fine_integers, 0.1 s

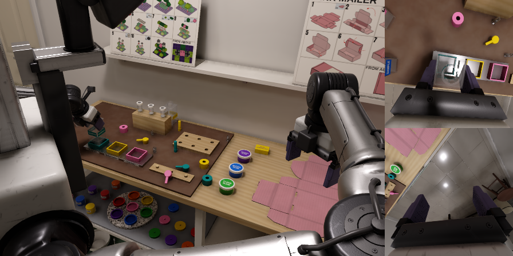R 560 -187 326, 0 0 -100, 0 -100 0, 94. L 267 592 126, 43 29 -85, 56 -83 0, 50. Base. Camera 70 -513 728, 44 74 -51, 87 -50 1
56027,-18737,32639,31411,-5,2,9400,26663,59208,12579,-27502,-8507,-7758,4981,0,0,0

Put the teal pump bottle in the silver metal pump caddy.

56036,-18722,32658,31411,-2,7,9400,26703,59301,12483,-27502,-8514,-7740,4604,1,9,-4
